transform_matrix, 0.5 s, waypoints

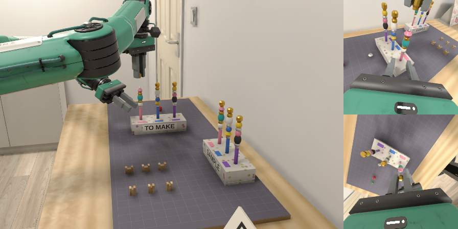R 593 142 217, 0 1 -100, -78 -63 0, 15. L 562 171 94, 69 -55 -47, -62 -78 0, 32. Base. Camera 497 -869 450, 19 92 -35, 98 -20 0
right matrix: 0.631 -0.775 -0.002 0.593 -0.775 -0.631 0.009 0.142 -0.008 -0.004 -1.000 0.217; gripper: 0.015
left matrix: 0.369 -0.622 0.691 0.562 -0.295 -0.783 -0.547 0.171 0.882 -0.002 -0.472 0.094; gripper: 0.032
base: 0.000 0.000 0.000

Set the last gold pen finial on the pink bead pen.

right matrix: 0.632 -0.775 -0.002 0.593 -0.775 -0.632 0.008 0.142 -0.008 -0.003 -1.000 0.216; gripper: 0.000
left matrix: 0.369 -0.622 0.691 0.592 -0.295 -0.783 -0.547 0.145 0.881 -0.002 -0.472 0.084
